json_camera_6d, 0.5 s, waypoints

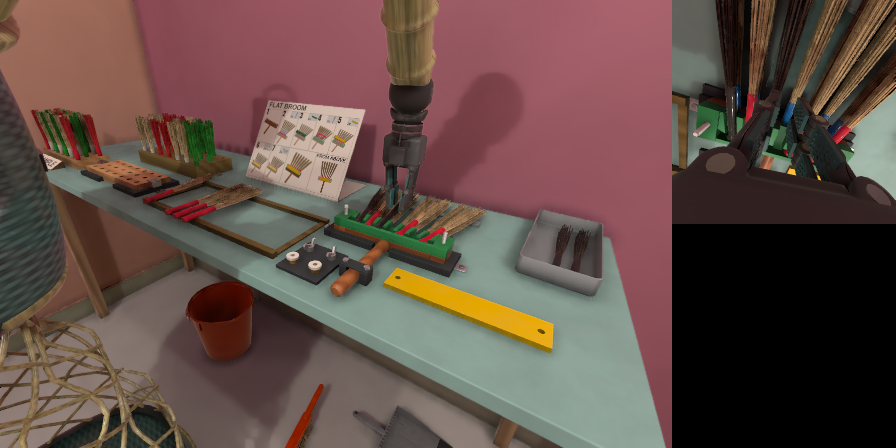R 145 -56 721, -2 89 45, 87 24 -44, 19. Base. Camera 355, 2 -89 -45
{"arm": {"position": [0.145, -0.056, 0.721], "rotation": [0.501, -0.380, 0.777, 0.865, 0.238, -0.441], "gripper": 0.019}, "base": [0.000, 0.000, 0.000]}

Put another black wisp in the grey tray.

{"arm": {"position": [0.130, -0.052, 0.729], "rotation": [0.494, -0.382, 0.781, 0.869, 0.235, -0.434], "gripper": 0.019}, "base": [0.000, 0.000, 0.000]}
